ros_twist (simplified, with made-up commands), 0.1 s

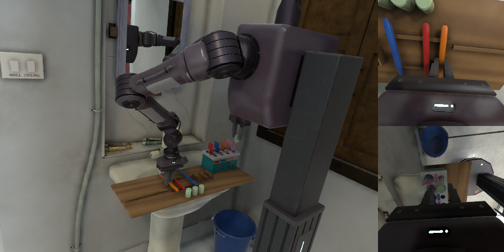R 390 -265 190, 1 -2 -100, -100 3 -1, 34. L 384 136 26, 0 0 -100, 2 100 0, 11. Base. Camera -432 693 623, 75 -58 -31, -58 -81 11

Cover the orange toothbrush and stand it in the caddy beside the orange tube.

right_twist: {linear: {x: -0.006, y: 0.019, z: 0.050}, angular: {x: 0.00, y: 0.00, z: 0.00}}
right_gripper: {position: 0.034}
left_twist: {linear: {x: 0.004, y: -0.002, z: 0.061}, angular: {x: 0.00, y: 0.00, z: 0.00}}
left_gripper: {position: 0.000}
cmd_vel: {linear: {x: 0.000, y: 0.000}, angular: {z: 0.00}}
